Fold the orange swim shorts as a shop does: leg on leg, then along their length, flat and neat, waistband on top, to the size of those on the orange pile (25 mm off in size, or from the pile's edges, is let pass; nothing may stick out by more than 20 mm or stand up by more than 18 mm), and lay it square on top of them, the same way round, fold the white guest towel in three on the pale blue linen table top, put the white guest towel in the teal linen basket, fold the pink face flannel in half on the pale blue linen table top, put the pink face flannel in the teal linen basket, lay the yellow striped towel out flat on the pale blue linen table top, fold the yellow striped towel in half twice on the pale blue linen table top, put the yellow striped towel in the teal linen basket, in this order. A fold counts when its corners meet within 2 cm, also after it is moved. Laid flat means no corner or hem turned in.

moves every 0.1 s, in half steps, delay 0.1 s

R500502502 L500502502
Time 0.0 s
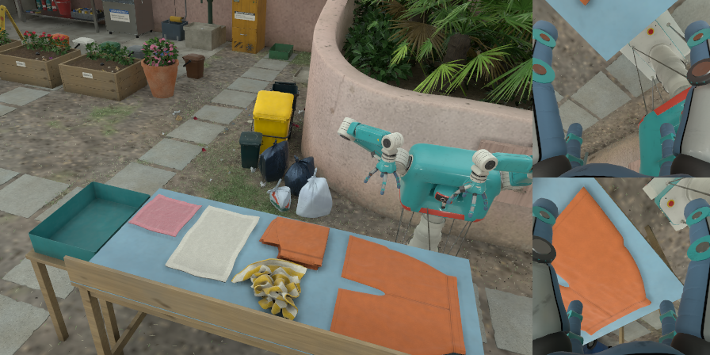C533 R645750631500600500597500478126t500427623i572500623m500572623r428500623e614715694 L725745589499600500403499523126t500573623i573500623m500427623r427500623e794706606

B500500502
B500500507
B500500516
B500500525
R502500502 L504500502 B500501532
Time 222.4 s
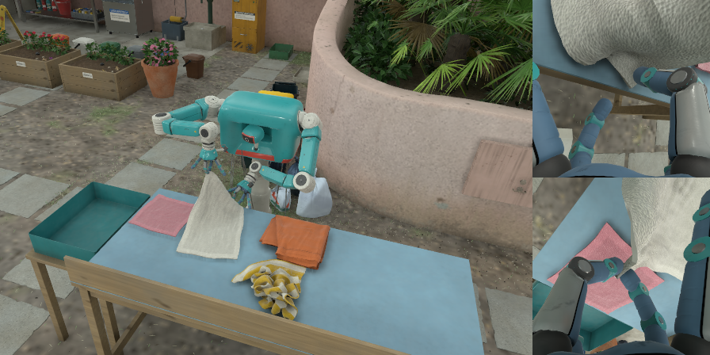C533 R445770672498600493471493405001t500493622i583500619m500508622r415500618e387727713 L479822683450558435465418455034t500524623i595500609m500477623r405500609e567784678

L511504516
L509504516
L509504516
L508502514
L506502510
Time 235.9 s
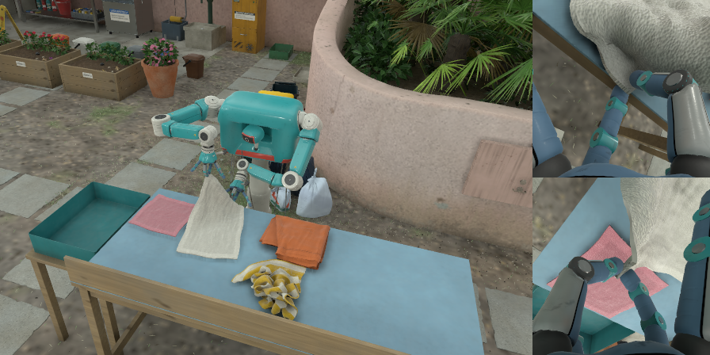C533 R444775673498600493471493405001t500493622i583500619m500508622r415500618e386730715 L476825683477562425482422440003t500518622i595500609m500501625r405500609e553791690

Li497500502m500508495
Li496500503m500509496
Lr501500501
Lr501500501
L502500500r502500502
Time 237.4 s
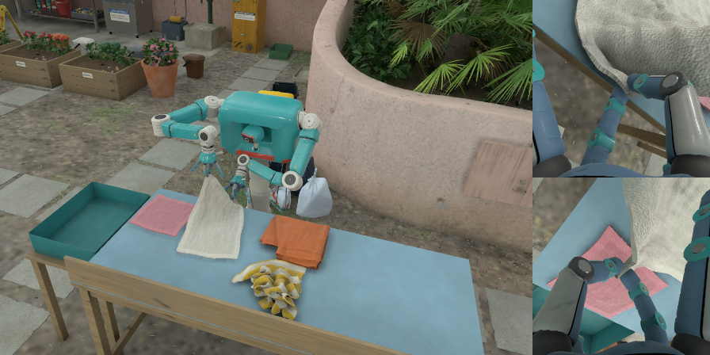C533 R444775673498600493471493405001t500493622i583500619m500508622r415500618e386730715 L477818684477565427482424438000t500515622i588500615m500502624r412500615e553789688

L520468485518500497500t500490495m500518488r502500502
L523468481518500497500t500489495i498500502m500519487r503500502
L525466479518500497500t500488494i498500502m500520486
L525466475518502497500t500487493i497500502m500521485
L525466475518502497500t500487493i499500501m500523484r502500501
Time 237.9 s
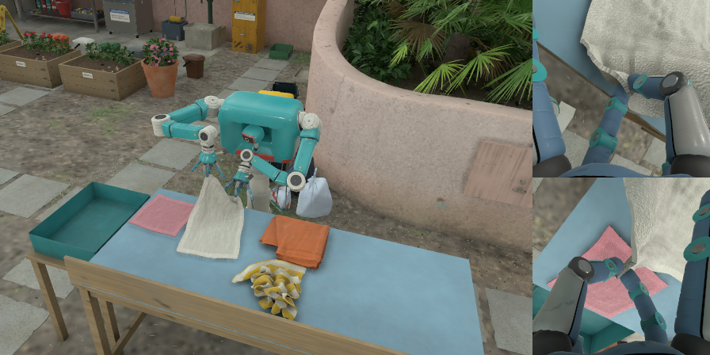C533 R444775673498600493471493405001t500493622i583500619m500508622r415500618e386730715 L482809679479577439479436426000t500515622i586500617m500503624r415500617e558787683

L527466475518500495500t500486492i499500500m500524482r502500501
L527464475518500495500t500485492m500525481r503500502
L523466477518500497500t500484491m500526480
L523468479516500497500t500483490i497500502m500527478r503500501
L521470479514500496500i496500502m500528477r503500501e499464466
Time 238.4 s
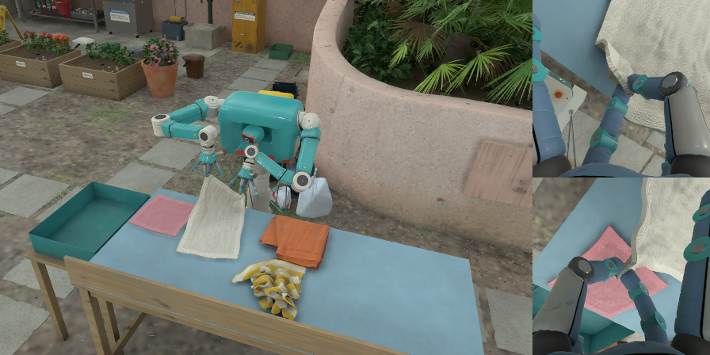C533 R444775673498600493471493405001t500493622i583500619m500508622r415500618e386730715 L489800673481587454477450416000t500515622i583500618m500504624r418500619e563784679

L521470479512500494500t500482489i495500502m500529475r502500501e499446454
L519470479512500494500t500482489m500530474r502500501e499444456
L519470481514500494500t500481488i498500501m500531473e499450464
L519470481514500494500i498500501m500531472r502500501e499454468
L521470481512500494500r502500501e501456472
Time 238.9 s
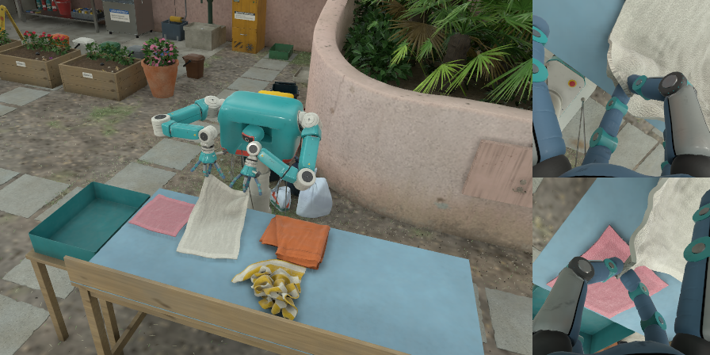C533 R444775673498600493471493405001t500493622i583500619m500508622r415500618e386730715 L494791667486593465474463411000t500514621i578500620m500504623r422500620e566773669

L519472481512500494500i498500501r502500501e501458474
L519470479512500496500e501456476
L519472479512500496500e503452474
L519472481512500494500m500531473e503448474
L517474483512500494500e501448478
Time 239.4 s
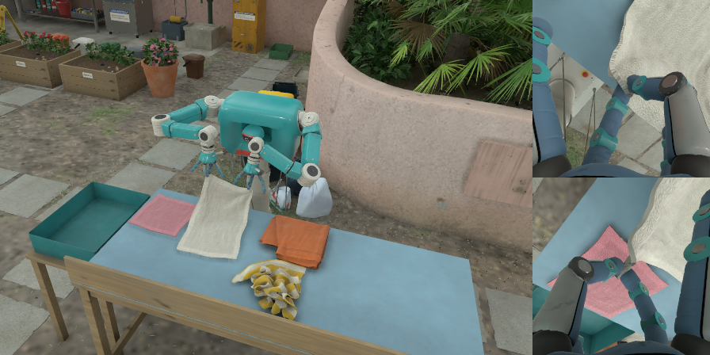C533 R444775673498600493471493405001t500493622i583500619m500508622r415500618e386730715 L498783662491597476473474407000t500514621i576500621m500504623r424500621e569762662

L515476484510500496500e503450480
L514482486508500496500e501456484
L512484488506500498500e498464488
L510486492506500498500e494472492
L510492494e494478494
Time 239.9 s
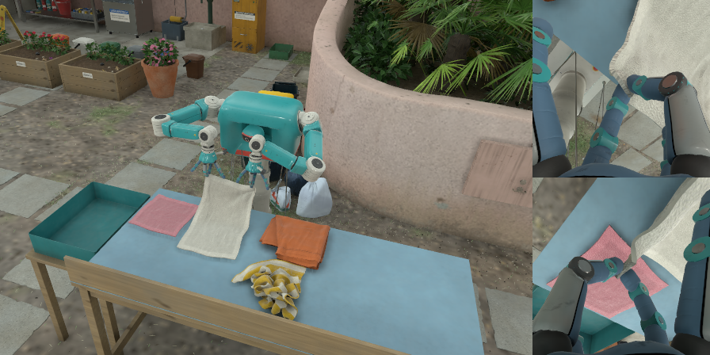C533 R444775673498600493471493405001t500493622i583500619m500508622r415500618e386730715 L502777657495599484472484406000t500514621i576500622m500505623r424500621e573751658

L506496498502500500500e490484496
Le490488496
hold
hold
hold
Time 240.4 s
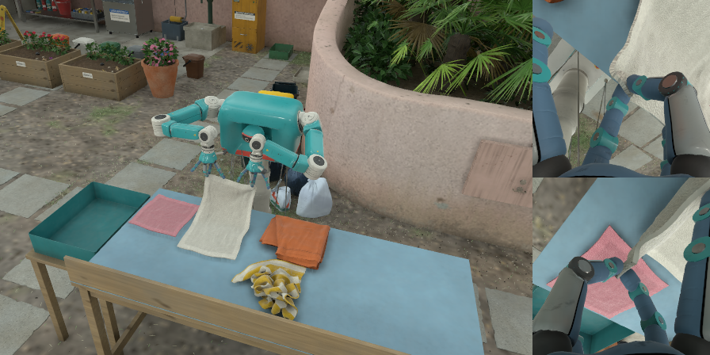C533 R444775673498600493471493405001t500493622i583500619m500508622r415500618e386731715 L503775657495599487472486405000t500514621i576500622m500505623r424500621e574748657

hold
hold
hold
hold
hold
